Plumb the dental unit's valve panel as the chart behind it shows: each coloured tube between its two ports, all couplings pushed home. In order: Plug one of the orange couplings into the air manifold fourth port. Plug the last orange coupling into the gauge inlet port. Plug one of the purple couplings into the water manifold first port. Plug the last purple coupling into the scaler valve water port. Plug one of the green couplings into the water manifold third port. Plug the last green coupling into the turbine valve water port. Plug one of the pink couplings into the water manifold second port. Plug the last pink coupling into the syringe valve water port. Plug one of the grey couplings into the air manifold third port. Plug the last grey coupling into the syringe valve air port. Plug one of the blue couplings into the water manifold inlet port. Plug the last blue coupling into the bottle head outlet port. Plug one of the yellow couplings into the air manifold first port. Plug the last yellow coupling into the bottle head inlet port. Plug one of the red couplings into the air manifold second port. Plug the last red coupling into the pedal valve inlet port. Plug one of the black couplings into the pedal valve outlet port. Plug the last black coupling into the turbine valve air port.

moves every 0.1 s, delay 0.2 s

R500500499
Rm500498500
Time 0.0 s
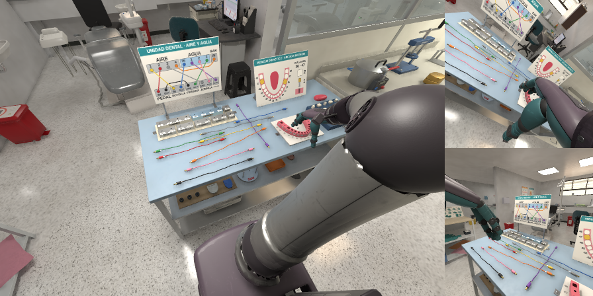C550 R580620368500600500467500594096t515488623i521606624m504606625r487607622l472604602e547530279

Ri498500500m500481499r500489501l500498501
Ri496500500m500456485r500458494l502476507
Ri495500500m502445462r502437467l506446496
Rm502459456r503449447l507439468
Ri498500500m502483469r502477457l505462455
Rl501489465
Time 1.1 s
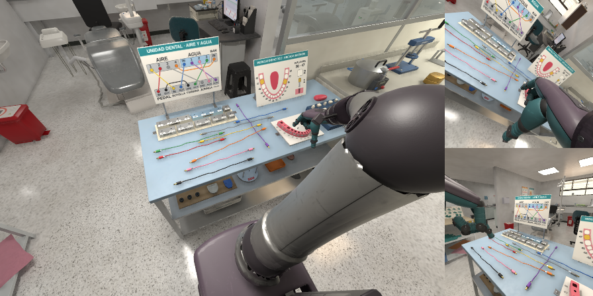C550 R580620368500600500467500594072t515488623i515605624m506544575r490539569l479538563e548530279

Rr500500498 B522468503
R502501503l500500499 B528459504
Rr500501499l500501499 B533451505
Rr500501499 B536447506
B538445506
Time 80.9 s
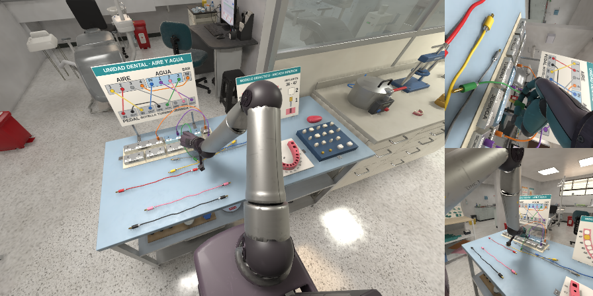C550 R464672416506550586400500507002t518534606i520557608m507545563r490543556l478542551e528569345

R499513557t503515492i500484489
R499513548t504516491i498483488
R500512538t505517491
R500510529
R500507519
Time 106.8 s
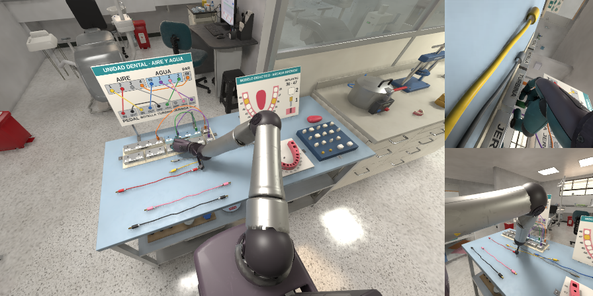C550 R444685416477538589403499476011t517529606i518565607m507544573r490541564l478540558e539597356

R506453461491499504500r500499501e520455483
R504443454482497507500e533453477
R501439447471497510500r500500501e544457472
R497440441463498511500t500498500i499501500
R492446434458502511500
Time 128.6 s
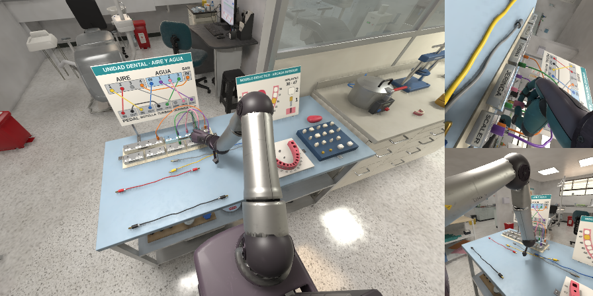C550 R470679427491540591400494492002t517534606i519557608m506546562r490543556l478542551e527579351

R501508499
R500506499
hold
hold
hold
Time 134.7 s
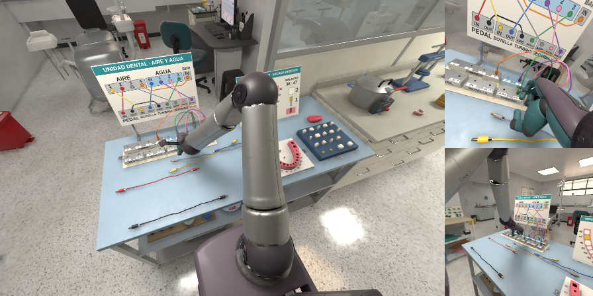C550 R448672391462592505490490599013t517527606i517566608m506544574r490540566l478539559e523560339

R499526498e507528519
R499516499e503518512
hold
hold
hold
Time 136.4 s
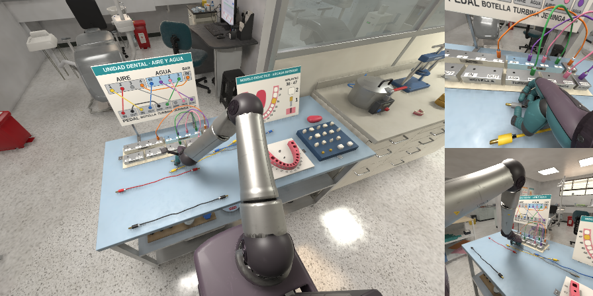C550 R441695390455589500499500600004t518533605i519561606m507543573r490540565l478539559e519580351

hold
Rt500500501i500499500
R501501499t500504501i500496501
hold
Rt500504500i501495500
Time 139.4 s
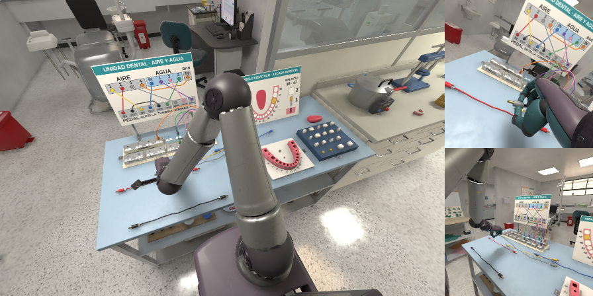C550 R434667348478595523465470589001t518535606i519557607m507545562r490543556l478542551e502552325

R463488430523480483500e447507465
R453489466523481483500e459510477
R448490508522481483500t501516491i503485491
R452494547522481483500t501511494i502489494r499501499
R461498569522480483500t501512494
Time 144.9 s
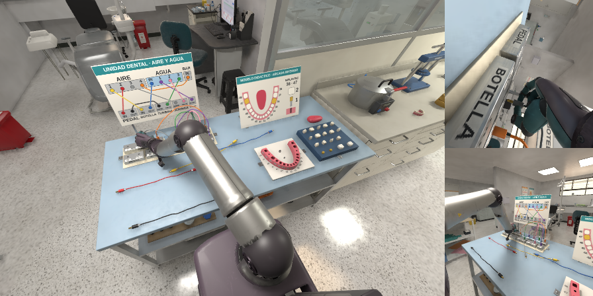C550 R397679421483536592402496483002t519534606i519557608m507545562r489544555l478542550e480595341

R501505499
hold
hold
hold
R503504500t501511494i501489493m500500501
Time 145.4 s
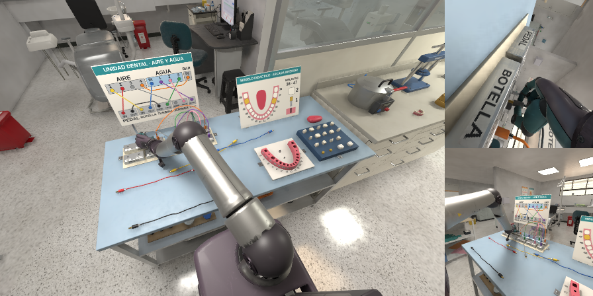C550 R397681421484536592401497483002t519534606i519557608m507545562r489544555l478542550e479596340

R504508500t501514493i502487492
R505511501t502515492i503485491
R505513501t503518490i504483489e505512506
R505514501t503520488i504481487e504513506
R506515501t504522486i505478484e503513505
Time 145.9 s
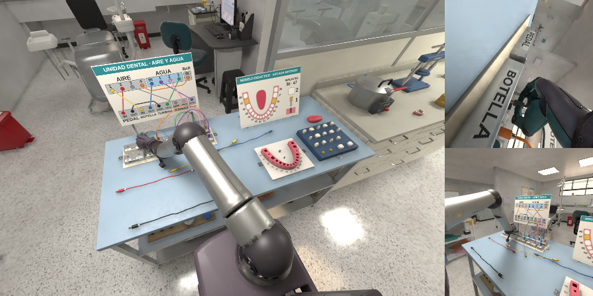C550 R398683422483536592401497483001t518535606i519557608m507545563r489544555l478542550e480598341

R505514499t504524485i506476482e500510502
R505513498t505526483i506474479
R505512497t505526483i506474480
R505511496
R503503497
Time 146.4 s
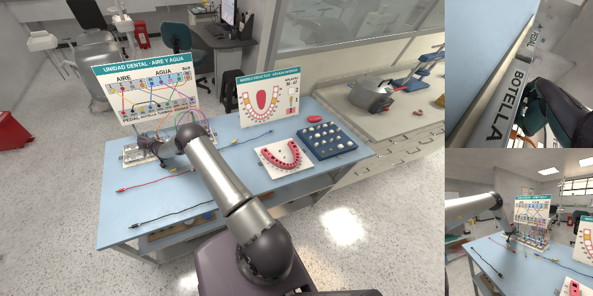C550 R398685422483536592401496484000t516537604i518558608m507545563r489544555l478542550e480599342

R501499498
R500498499
hold
hold
hold
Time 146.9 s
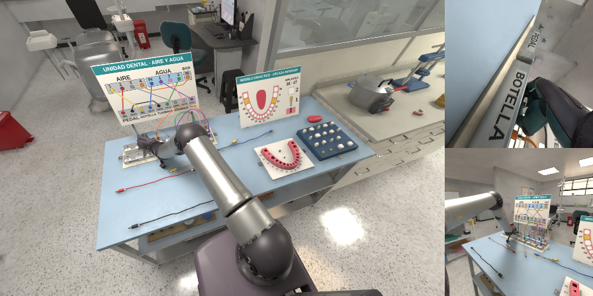C550 R398685421484536592401497483000t517537605i518558608m507545563r489544555l478542550e480598342

Rt502514492i503484491
Rt499500500i500499500
Rt500498500i500502500
Rt500496501i499504499
Rt500494501i499506499m500499503r500499502l500499501
Rt501492502i499506499m500499507r501497504l501497503
Rt501496500i500503500m500498507r501497505l501498506
Rt501499500m500500506r500498507l501499504
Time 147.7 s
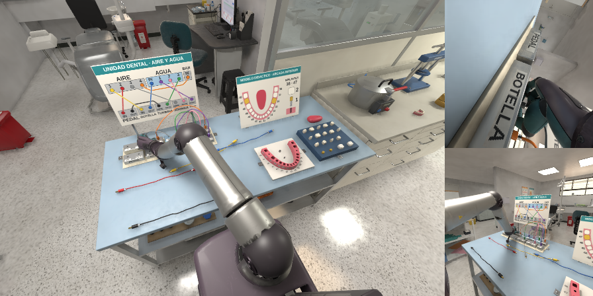C550 R398685421484536592401497483008t517531606i518564608m507544565r489543556l478542551e480598341

R502496496i500499500m500500504l500500502
R503493490t500501500m500500503r500500504l500500502
R505485482
R508476474r500500502
R513466469498498495500l500500502
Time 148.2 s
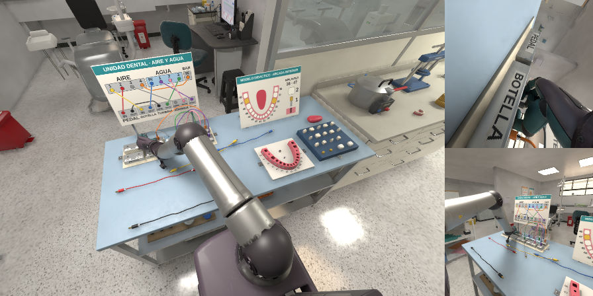C550 R399684420483536592401497483011t518529606i517565608m507543573r490540565l478540557e480595340

R520458467495495487500
R527455469490491477500m499501501
R533458473486489469500
R539464478483489464500t500498500i500501500l501499501
R544469481482489462500
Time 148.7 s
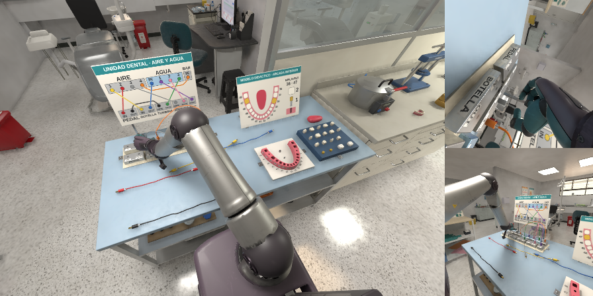C550 R405670407484544588403511476010t517529606i517565608m506543574r490540566l478540559e487571334

R549473484480489461500e545479508
R553476486478490462500e534489508
R557481486476490463500e522498508
R561485485473491465500
R565490486471491467500
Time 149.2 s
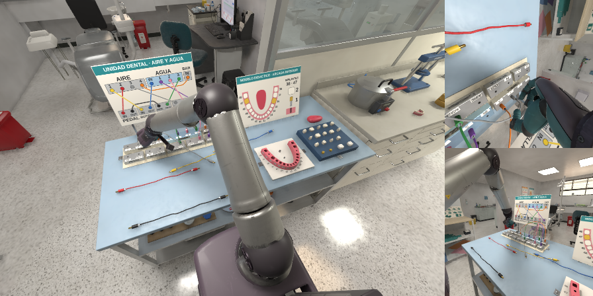C550 R423660399502570571425548455013t517527606i518566608m506544574r490540566l479539560e503561335

R569494486468492470500
R572500486466491473500
R574507487463490476500
R572516488462488480500
R569525489461487484500
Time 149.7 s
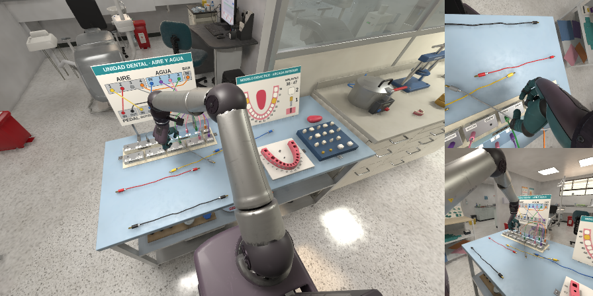C550 R451658392528587540456549425013t517527606i518566608m506544574r490540566l479539560e507568341

R561534490464486487500
R551540491468486491500
R538542493475488494500
R527542495483491496500
R517537497490495497500
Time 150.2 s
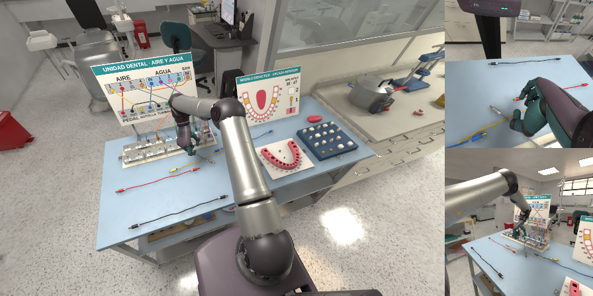C550 R476670386542591502480512403013t517527606i518566608m506544574r490540566l479539560e508589352

R510530498
R505521498
hold
R502504499
hold
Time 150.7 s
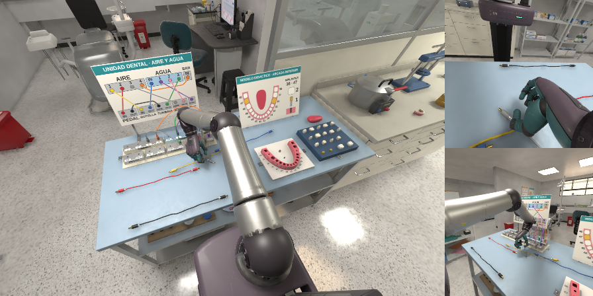C550 R482683385545589493486500401013t517527606i518566608m506544574r490540566l479539560e506599354

hold
hold
R505506501500497501500t500501500
R510513503500494501500t500504499i500497499m500500499r500500499l500500499
R515520505500491500500t500501500i500499500m501500500r500501500l500500499
R516522505500491500500t500504499i500496499m500500499r500500499
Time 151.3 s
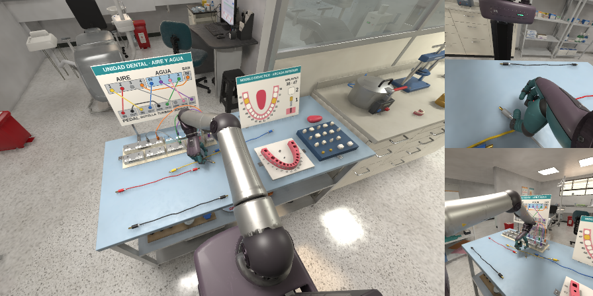C550 R483686386545589495488500401012t517528606i518566608m506544574r490540566l479539560e506600354

R514522504500492500500t500499500i500500501m500500501r500500501l500500501
R511520503t500503499i500496499m500500499r500500499l500500499
R508516502t500499501i500501501m500500501r500500501l500500501
R505512501i500501500
R502507500m500500501
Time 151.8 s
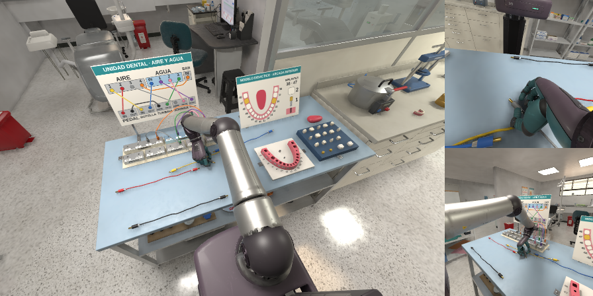C550 R488694388545589499498500400007t517531606i518563607m506544573r490540566l478539559e506605355

Rt500499500
R501502499
Rt499505500i500495500
hold
hold
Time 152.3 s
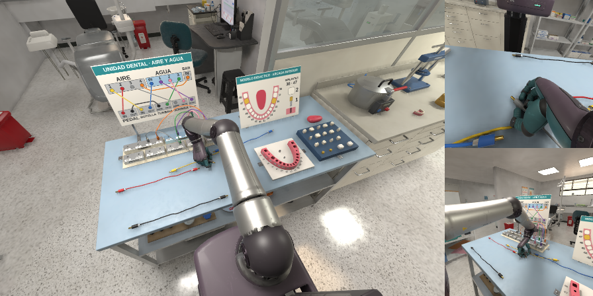C550 R488696388545589499498500400008t518530606i518564607m506544574r490540567l478539560e506607355

Rt499502500
Rt500502499i501497499m500500499r500500499l501500499
Rt500506497i501493497m500500497r500500497l501500497
Rt501510495i502489495
Rm500500497r500500497l501500497
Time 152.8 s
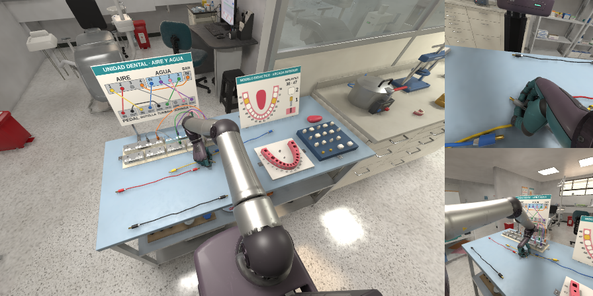C550 R488696388545589499498500400003t518533606i519559607m506544573r490540566l479539559e506607355

Rt501510496m500500497r500500497l501500497
Rm500500497r500500497
Ri502491496m500500497r500500497l500500498
Rm500500497r500500497l500500498
hold
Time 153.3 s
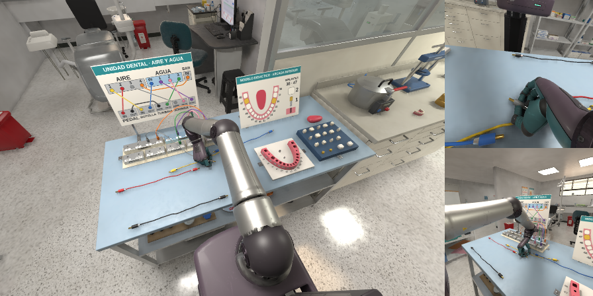C550 R488696388545589499498500400001t518535605i519558607m506544568r490540561l479539555e506607355

Ri501490495m500500497r500501497l500501498
hold
R500498499t501514493i502487493m500501498l500501499
R500491499t502517491i504484491m500501498r499501499l500501499
R498481499502501501500l500501499
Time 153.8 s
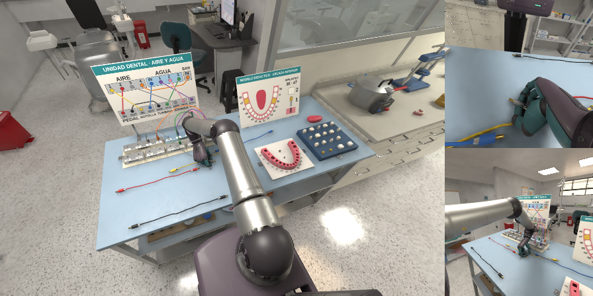C550 R488696388545589499498500400001t518535605i518558607m506544564r490541557l479540552e506607355

R496469500507505502500t502514493i503486492r500501499l500501499
R493463501515509503500t501509496i502490495m500501499r500501499l500501499
R489462503524514506500t501507497i502492496
R485465505531517509500r500502499
R480468506535518513500t501508496
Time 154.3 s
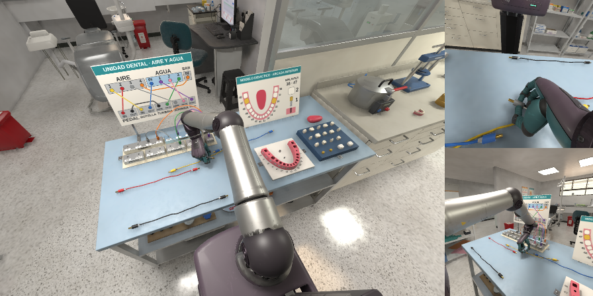C550 R486685389543590508490514401002t517535605i519558608m506546562r490542556l478542551e510592353

R477472508537517517500t501511495i501489494
R474476510536515521500t502513494i501488493
R473480512535513525500t503514493i503486492
R473485514533512529500t503516492i503485491
R474489516531511533500t503517490i504483489
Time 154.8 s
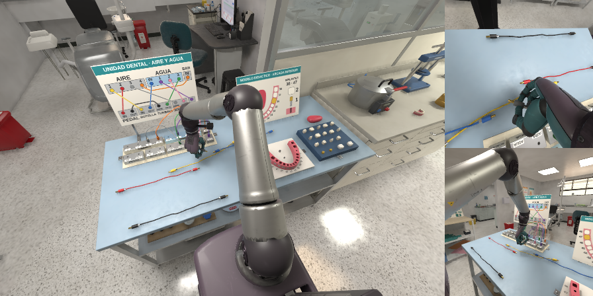C550 R476674395528585544460553425001t517535605i518558608m506546562r490543555l478542550e519565342

R476493517528511536500
R478495518525511538500
R481498520523511539500t503517491
R484500521521512539500
R487503521519512539500
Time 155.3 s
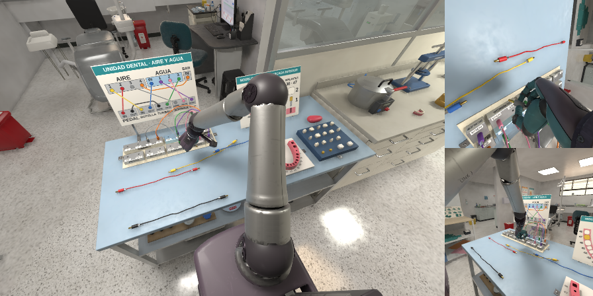C550 R464671403500568573424548456001t517536605i518558608m506546562r490543555l478542550e531559338

R490504521517513538500
R492506521515513535500e548568529
R493508523513511530500e536569525
R493514526509508521500e521563521
R493518528506505512500e511553516
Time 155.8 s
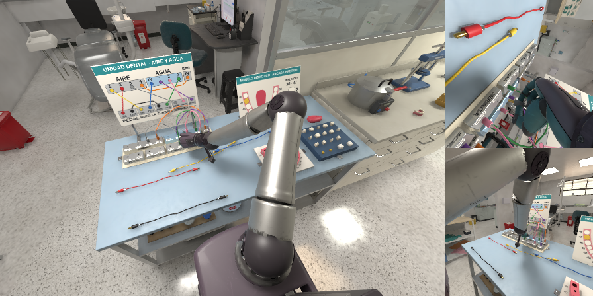C550 R459672412486546588403510479001t517536605i518558608m506546562r490543555l478542550e550580349

R495519524t503516491i503484490e502541512
R497515517501501502500t503512494i503488493e499529508
R499509509t502507497i501492496e499516504
Re500508502
hold
